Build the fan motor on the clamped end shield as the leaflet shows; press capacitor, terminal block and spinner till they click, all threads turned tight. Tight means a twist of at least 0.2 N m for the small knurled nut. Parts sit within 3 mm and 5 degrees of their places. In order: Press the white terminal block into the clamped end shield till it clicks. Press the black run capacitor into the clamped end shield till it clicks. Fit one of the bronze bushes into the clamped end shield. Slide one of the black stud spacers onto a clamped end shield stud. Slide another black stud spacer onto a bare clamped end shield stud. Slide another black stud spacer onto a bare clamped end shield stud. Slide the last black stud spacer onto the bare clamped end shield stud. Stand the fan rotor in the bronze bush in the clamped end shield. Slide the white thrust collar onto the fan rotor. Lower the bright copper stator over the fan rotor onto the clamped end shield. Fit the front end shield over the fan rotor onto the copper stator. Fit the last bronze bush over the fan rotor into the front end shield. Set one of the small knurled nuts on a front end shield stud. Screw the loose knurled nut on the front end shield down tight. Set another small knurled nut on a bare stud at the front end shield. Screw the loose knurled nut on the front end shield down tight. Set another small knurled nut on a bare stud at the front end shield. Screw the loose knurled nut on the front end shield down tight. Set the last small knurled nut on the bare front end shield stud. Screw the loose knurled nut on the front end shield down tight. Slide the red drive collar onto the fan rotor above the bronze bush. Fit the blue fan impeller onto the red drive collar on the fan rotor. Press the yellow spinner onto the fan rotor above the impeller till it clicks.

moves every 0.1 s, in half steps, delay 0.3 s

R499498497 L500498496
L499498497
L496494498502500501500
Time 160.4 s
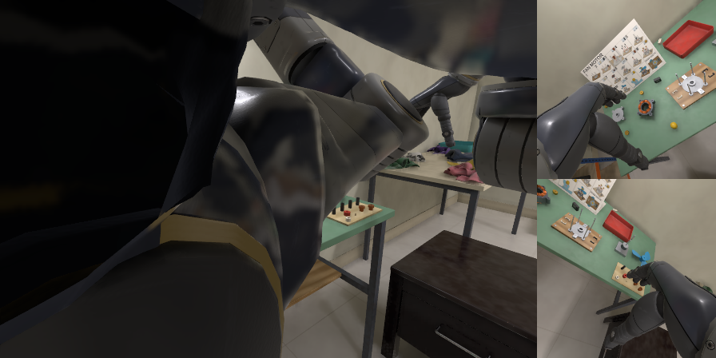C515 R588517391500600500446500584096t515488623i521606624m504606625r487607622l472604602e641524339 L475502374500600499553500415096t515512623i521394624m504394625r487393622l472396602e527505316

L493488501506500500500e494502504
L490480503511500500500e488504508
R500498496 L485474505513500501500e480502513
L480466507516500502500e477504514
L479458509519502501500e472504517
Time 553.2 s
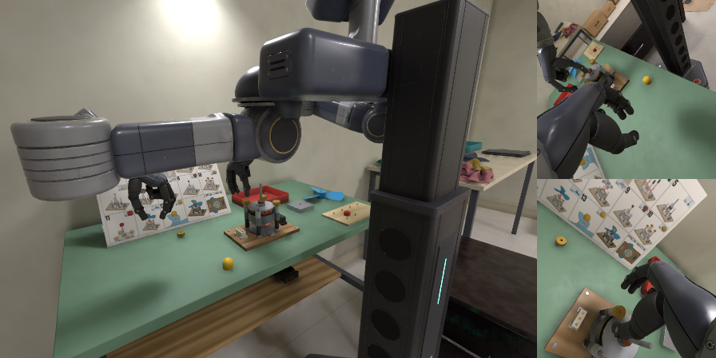C515 R474560437510599495440510579052t513511624i524578625m506578625r490540566l479539559e531491481 L428559388500600500404500471026t515474624i524432625m506432625r490460566l478461559e440511320

R437534492500466506500e482526486
R435534489501466507500
R437534490500464506500
R437534490500464506500
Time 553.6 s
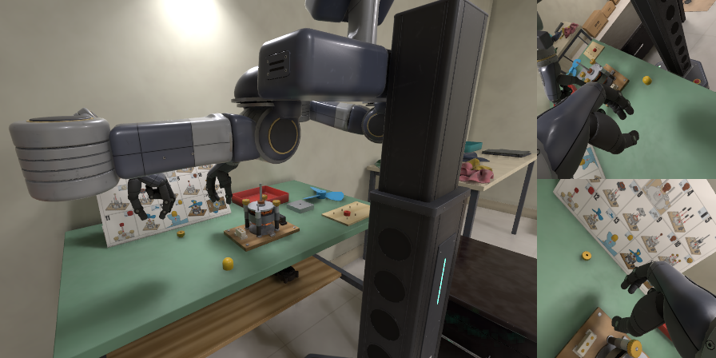C515 R459567435509600498422508562047t515516625i524578625m506578625r490540566l479539559e527496478 L428558388500600500404500471026t515474624i524432625m506432625r490460566l478461559e440511320

R437534492500466506500e482534482
R435534491500466506500e484530481
R437534490500466506500
R439532490498468506500
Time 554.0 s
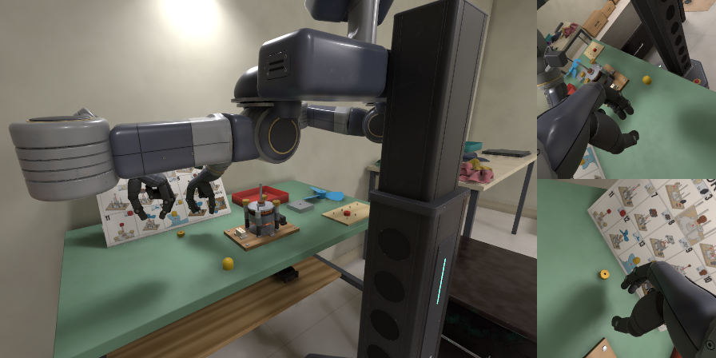C515 R444575433505600500408505539047t515516625i524578625m506578625r490540566l479539559e524503476 L428559388500600500404500471026t515474624i524432625m506432625r490460566l478461559e440511320

R451524493498474506500
R467518495498482504500
R486508497498490504500
hold
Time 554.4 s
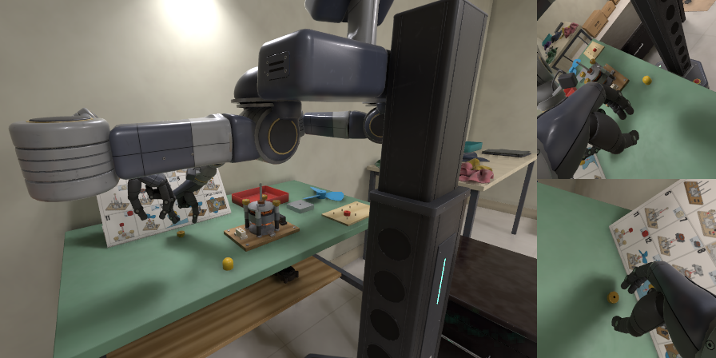C515 R430582431502600500401502515047t515516625i524578625m506578625r490540566l479539559e520510471 L428558388500600500404500471026t515474624i524432625m506432625r490460566l478461559e440511320

hold
R502516501t500504500i500496500m500496500
R501530503i500495500m500495500
R501532503t500505500i500495500m500495500
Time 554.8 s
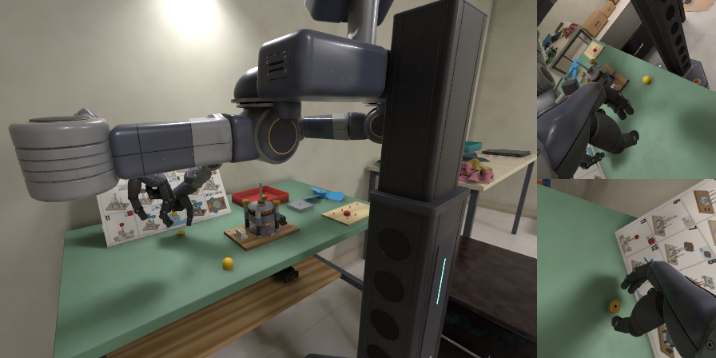C515 R427583431501600500400501509047t515516625i524578625m506578625r490540566l479539559e519514469 L428558388500600500404500471026t515474624i524432625m506432625r490460566l478461559e440511320

R504528502t500505500i500495500m500495500e495512491
R504522500t500505500i500495500m500495500
R503514499t500506500i500495500m500495500
R503508499t500506499i500495500m500495500
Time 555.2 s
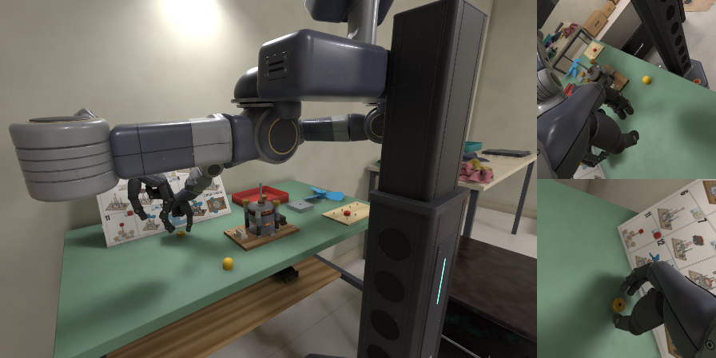C515 R427590431501600500400501509037t515520625i524572625m506573625r490540566l479539559e519517468 L428559388500600500404500471026t515474624i524432625m506432625r490460566l478461559e440511320

Rt500506499i500495500m500495500
Rt500505500i500495500m500495500
Rt500504500i500495500m500495500
Rt500499500i500499500m500498500
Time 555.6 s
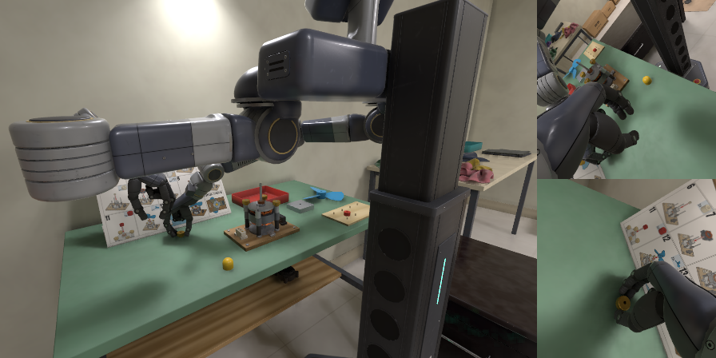C515 R427593431501600500400501509024t515527624i524566625m506566625r490540566l479539559e519519467 L428559388500600500404500471026t515474624i524432625m506432625r490460566l478461559e440511320

Rt500504499i500498499m500498499
Rt501509497i499496498m500497498r500500498l500501498
R503494499t501513496i499495498m500496498r500500497l500500497
R503472499
R506448500502498501500i499494498m500495498r500500497l501500498
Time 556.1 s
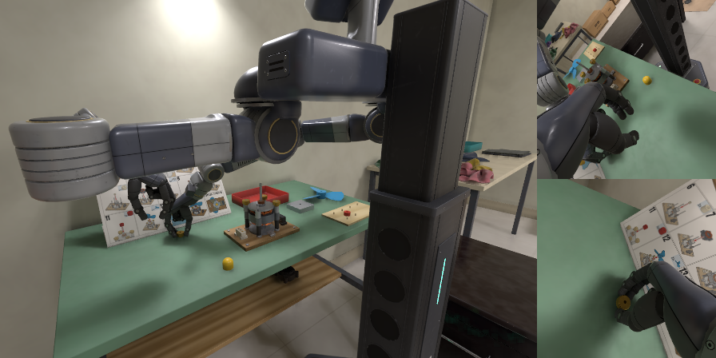C515 R427593431501600500400501509019t515528625i524563625m506563625r490540566l479539559e519519467 L428559388500600500404500471026t515474624i524432625m506432625r490460566l478461559e440511320

R524428499502490501500i499493498r500500497l501501498e513458527
R545420495500478500500t501510498l501501498e527452545
R563434493500470500500r500500497l500500498
R575458491500464500500
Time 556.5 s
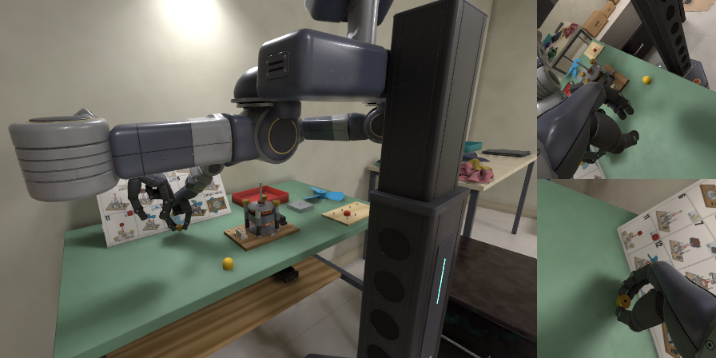C515 R427585431500600500400500507017t515531624i524563625m507563625r490540562l479539556e519516469 L428559388500600500404500471026t515474624i524432625m506432625r490460566l478461559e440511320

R577468490498462499500i499494499r500501497l500500498
R577470490498462499500
R575468490500462500500e544486540
R577470490501460498500r499501499l500501499
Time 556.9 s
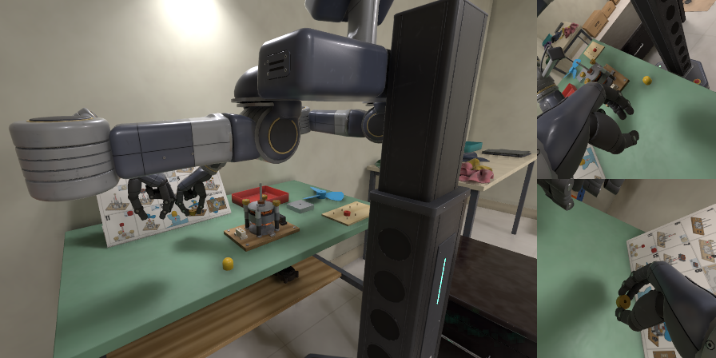C515 R441573430500600501401500484017t515530624i524563625m507562625r490540559l479540553e527508480 L428558388500600500404500471026t515474624i524432625m506432625r490460566l478461559e440511320

R577470490499460497500
R577468490498462499500
R577468490500462500500r500501499l500501499
R577470490501462498500e539500522
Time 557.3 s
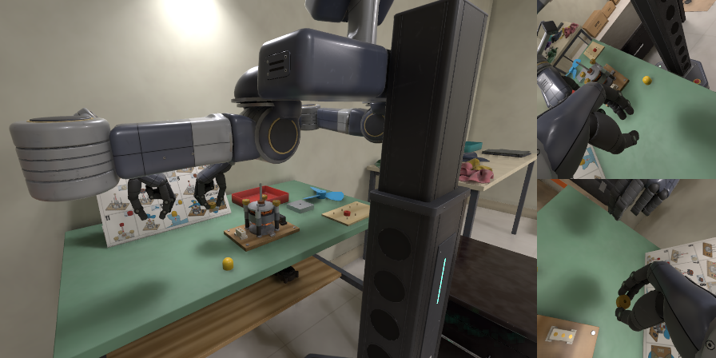C515 R457566428500600501410500456017t515530624i524563626m507562625r490541557l479541552e538505490 L428559388500600500404500471026t515474624i524432625m506432625r490460566l478461559e440511320

R577470490499462497500e537502520
R577472490498462499500e536510517
R575482490498460499500e534516516
R571496490498464499500
